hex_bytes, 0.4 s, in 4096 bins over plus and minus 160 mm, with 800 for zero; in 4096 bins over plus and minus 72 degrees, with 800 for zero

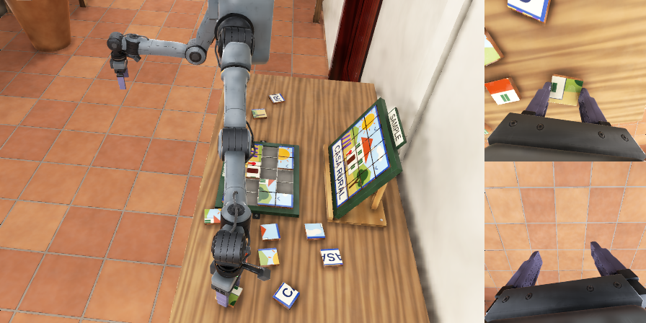R -540 1131 1675, 0 100 0, 8 0 -100, 94. L -4 992 513, 0 100 0, -44 0 -90, 54. Base. Camera 1873, 2 71 71, 100 -3 0

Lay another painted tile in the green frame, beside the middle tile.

80080080080080080000080580873C80080080087A800800800
